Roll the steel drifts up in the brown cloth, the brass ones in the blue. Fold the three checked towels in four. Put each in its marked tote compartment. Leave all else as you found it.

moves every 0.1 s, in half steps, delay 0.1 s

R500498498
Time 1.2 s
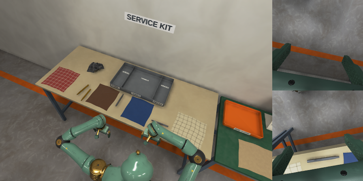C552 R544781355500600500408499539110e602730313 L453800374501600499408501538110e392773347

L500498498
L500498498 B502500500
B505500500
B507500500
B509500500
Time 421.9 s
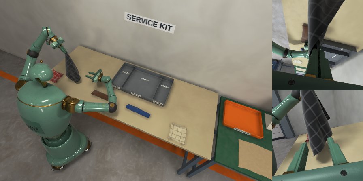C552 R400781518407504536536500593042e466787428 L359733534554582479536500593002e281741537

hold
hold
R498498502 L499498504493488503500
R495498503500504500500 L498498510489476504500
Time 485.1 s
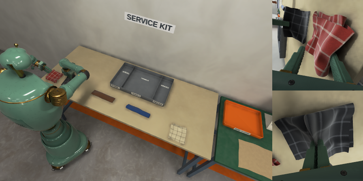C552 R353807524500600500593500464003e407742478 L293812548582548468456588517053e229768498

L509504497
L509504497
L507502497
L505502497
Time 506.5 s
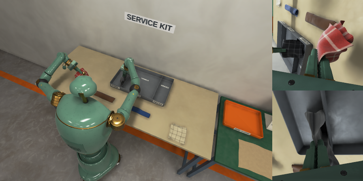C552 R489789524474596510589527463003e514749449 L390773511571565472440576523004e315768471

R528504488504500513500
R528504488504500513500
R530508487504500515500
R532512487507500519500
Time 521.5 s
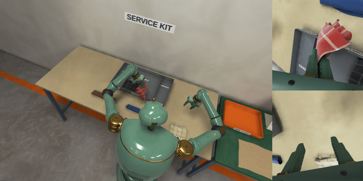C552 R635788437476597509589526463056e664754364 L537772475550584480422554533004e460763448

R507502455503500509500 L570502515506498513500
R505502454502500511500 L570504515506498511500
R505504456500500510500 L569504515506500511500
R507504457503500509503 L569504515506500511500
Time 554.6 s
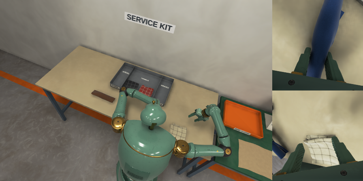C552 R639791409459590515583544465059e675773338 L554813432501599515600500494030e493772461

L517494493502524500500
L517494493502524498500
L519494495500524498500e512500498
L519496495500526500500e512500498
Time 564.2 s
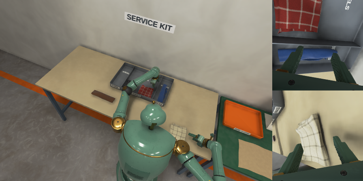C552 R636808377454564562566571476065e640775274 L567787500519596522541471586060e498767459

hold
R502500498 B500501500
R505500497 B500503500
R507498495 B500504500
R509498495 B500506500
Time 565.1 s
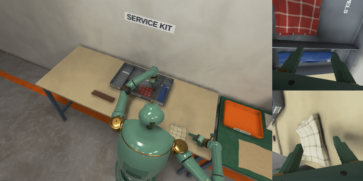C552 R636808378454564562566571476065e637775276 L563787502519596522542471586060e495767461

R522500489 B501513500
R524500490 B501514500
R526498490 B500515500
R527498486 B500516500
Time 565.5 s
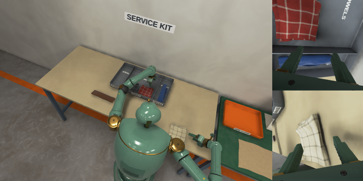C552 R636809377454564562566571476065e631775278 L558787504519596522542471586060e490767463

R528498486 B501516500
R528500488 B501516500
R528502488 B501516500
R528500486 B501516500
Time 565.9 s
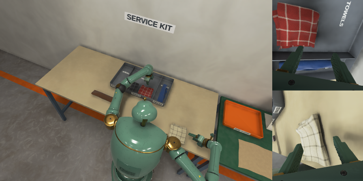C552 R636808377454564562566571476065e626775281 L552787507519596522542471586060e483767466

R528498488 B500516501
R526498488 B500515501
R524500488 B501514500
R524500490e504516503 B501514500
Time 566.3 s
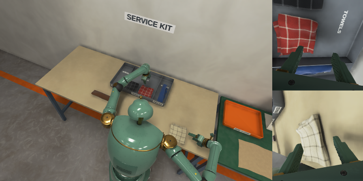C552 R636808378454564562566571476065e620774284 L545787510519596522542471586060e477767468

R522500491e504528503 B501513500
R517498493e504528503 B500511500
R517498493e504524503 B500509500
R515500492e507524507 B500508500
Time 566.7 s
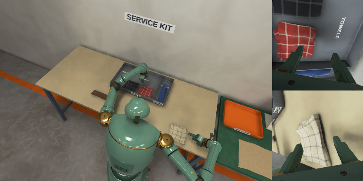C552 R636808378454564562566571476065e616779287 L540787512519596522542471586060e472767471

R511500496e502520502 B500507500
R507498497e503514505 B501505500
R505500497
hold
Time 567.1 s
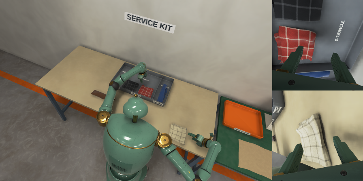C552 R635808378454564562566571476065e614783290 L537787513519596522542471586060e469767472

hold
R498498498
hold
hold
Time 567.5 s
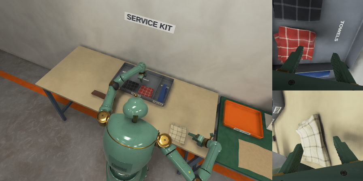C552 R636808378454564562566571476065e614783290 L537787513519596522542471586060e469767472

hold
R494502501496500487494e494512497
R489504504492500474490e494520499
R487504506491500470500e492516497
R489504504489500470495
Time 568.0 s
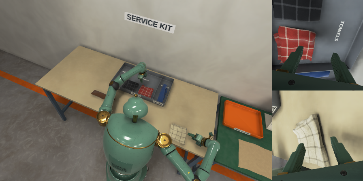C552 R635809378461570560572564474055e614786290 L537787513519596522542471586060e469767472

R489504504488500472500
R489504504490500472496
R489504504491500470500
R489502504490500472500
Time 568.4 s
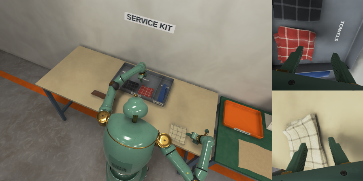C552 R632810380477581553584544469046e613785289 L537787513519596522542471586060e469767472

R493502503495500483500
hold
hold
hold
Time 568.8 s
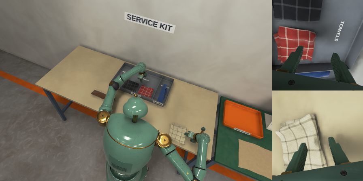C552 R631811380489586550589531467046e613784289 L537787513519596522542471586060e469767472

hold
hold
R498498498
R496498497
hold
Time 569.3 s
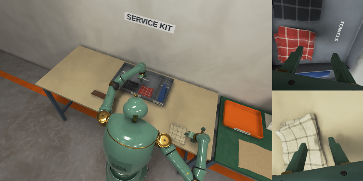C552 R631811380489586550589531467046e612784289 L537787513519596522542471586060e469767472

hold
R500500500
hold
R502500498
R505498497 B500502500
R509498495 B500505500
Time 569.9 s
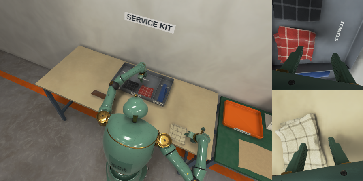C552 R631811380489586550589531467046e612784289 L537787513519596522542471586060e469767472

R511498494 B500508500
R515500492e500506500 B500510500
R520500491e502506502 B500511500
R524498492e504502503 B501512500
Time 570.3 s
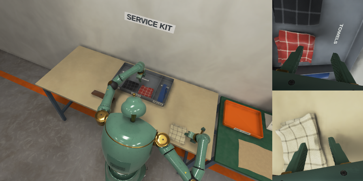C552 R631811380488586550589531467046e609785290 L534787515519596522542471586060e466767473

R526498490e504500503 B501514500
R526500490e502502502 B500515500
R526498488 B500515500
R528498486 B500515500
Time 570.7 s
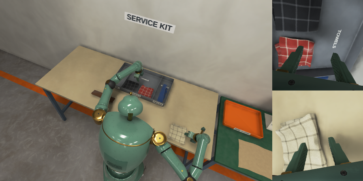C552 R631811380488586550589531467046e605785292 L528787517519596522542471586060e461767475

R528500488 B501515500
R524500490 B501514500
R522500491 B500513500
R520500491 B500511501
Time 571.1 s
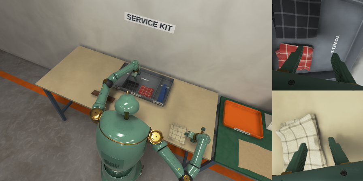C552 R631811380488586550589531467046e599785296 L522787519519596522542471586060e455767478

R516498490 B500509500
R511500494 B500507500
R509500497 B500504500
hold
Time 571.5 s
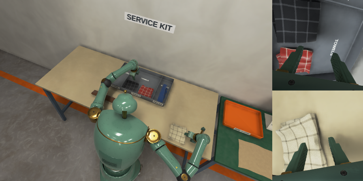C552 R631811380488586550589531467046e596784297 L519787521519596522542471586060e451767480

hold
hold
R498498498
hold
hold
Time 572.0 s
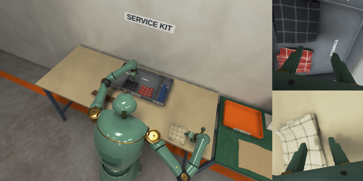C552 R631811380489586550589531467046e596784298 L519787521519596522542471586060e451767480

R493504503496500487497
R485508508492500474496
R482510509489500470500
R485510508490500472500
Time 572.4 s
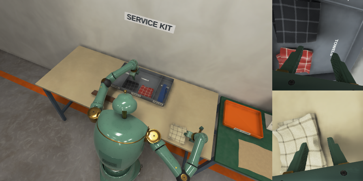C552 R629812381497588547592521466042e595785297 L519787521519596522542471586060e451767480

R491506505495500483500
R496500501
hold
hold
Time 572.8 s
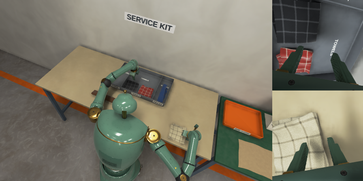C552 R627813382509590542594507465042e594784296 L519787521519596522542471586060e451767480

R498508500
R498518502498500500500
R498522502e501514504
R496522501e499516504
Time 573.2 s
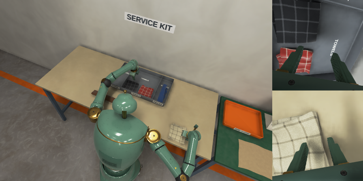C552 R627815383509590542594507465042e594785296 L519787521519596522542471586060e451767480

R496516501e496510499
R498510500
R500508500
R500508500
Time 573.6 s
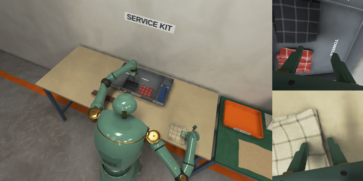C552 R627819383509591542594507465042e594787296 L519787521519596522542471586060e451767480

hold
hold
hold
hold
R498504498500500498497
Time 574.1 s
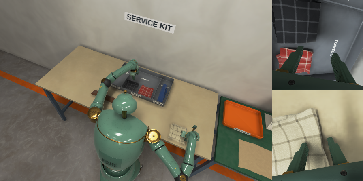C552 R627820383509590542594507465042e594788296 L519787521519596522542471586060e451767480

R498504498499500496500
R500504498497500495497
R500504498497500495500
hold
